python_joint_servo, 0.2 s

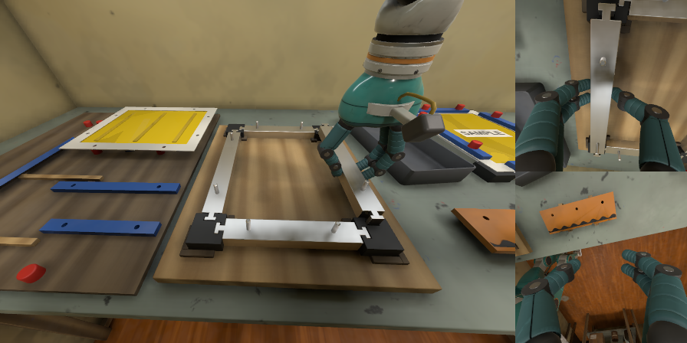R joints 98 109 -95 119 -77 78 -62, 333 -432 200, -1 0 -100, 1 -100 0, 59, tips 0 -39 146, 12 38 147, -12 38 147. L joints 85 15 -74 78 75 -83 -1, 438 -93 57, 5 -5 -100, -18 98 -6, 24, tips 0 21 144, 12 -20 146, -12 -20 146. Torso joints 483. Base. Head 12 41. Camera 191 17 246, 74 15 -66, 20 -98 0
right.servo_j([1.718, 1.897, -1.659, 2.082, -1.342, 1.364, -1.086])
right.gripper.move(0.059)
right.move_thumb(0.000, -0.039, 0.146)
right.move_index(0.012, 0.038, 0.147)
right.move_middle(-0.012, 0.038, 0.147)
left.servo_j([1.481, 0.262, -1.289, 1.355, 1.306, -1.447, -0.011])
left.gripper.move(0.024)
left.move_thumb(0.000, 0.021, 0.144)
left.move_index(0.012, -0.020, 0.146)
left.move_middle(-0.012, -0.020, 0.146)
torso.move(0.483)
base.move(0.000, 0.000, 0.000)
head.move(0.201, 0.722)

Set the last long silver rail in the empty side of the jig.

right.gripper.move(0.060)
right.move_thumb(0.000, -0.040, 0.146)
left.servo_j([1.479, 0.260, -1.291, 1.356, 1.304, -1.446, -0.013])
left.gripper.move(0.009)
left.move_thumb(0.000, -0.005, 0.131)
left.move_index(0.012, 0.002, 0.138)
left.move_middle(-0.012, 0.002, 0.137)
head.move(0.201, 0.721)
